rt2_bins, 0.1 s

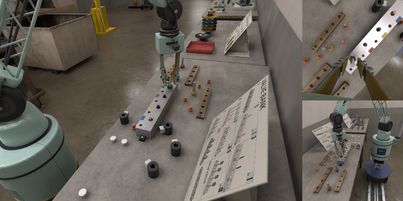R 553 -452 98, 0 0 -100, -55 83 0, 40. Base. Camera -244 -726 582, 73 36 -59, 40 -92 -7

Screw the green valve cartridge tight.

0 128 128 126 128 128 159 197 128 128 128
